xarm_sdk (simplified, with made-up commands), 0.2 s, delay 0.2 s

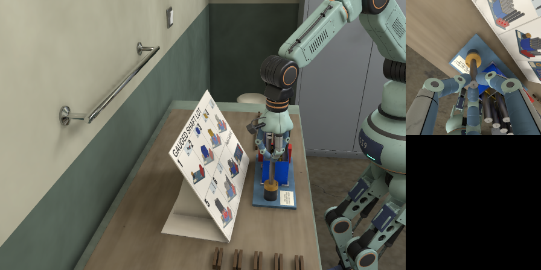R 521 216 173, 0 -1 -100, -8 -100 1, 10, tips 0 -12 146, 11 6 146, -12 7 146. Base. Camera 873 1107 750, -15 -87 -47, -98 18 -3
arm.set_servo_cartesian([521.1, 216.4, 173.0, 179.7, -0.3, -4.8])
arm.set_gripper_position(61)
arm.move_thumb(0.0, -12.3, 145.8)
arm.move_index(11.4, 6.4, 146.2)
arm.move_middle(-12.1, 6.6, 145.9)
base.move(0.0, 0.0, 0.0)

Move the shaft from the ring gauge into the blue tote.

arm.set_servo_cartesian([520.7, 216.9, 188.4, 179.7, -0.3, -4.8])
arm.set_gripper_position(0)
arm.move_thumb(0.0, 1.7, 138.3)
arm.move_index(-7.4, -3.8, 134.3)
arm.move_middle(5.5, -3.0, 134.4)
base.move(0.2, 0.1, 0.0)
